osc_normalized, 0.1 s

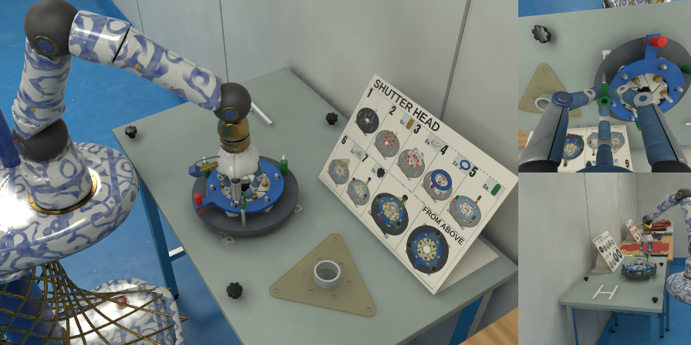R 444 -210 142, 1 1 -100, 36 93 2, 12, tips 0 -14 146, 11 7 146, -14 7 146. Base. Camera 278 -1025 994, 18 70 -69, 96 -29 -4

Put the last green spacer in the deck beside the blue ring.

[-0.003, 0.000, -0.012, 0.000, 0.000, 0.000, 1.00, 0.000, 0.000, 0.000, 0.000, 0.000, 0.000, 0.000, 0.000, 0.000, 0.000, 0.000, 0.000]
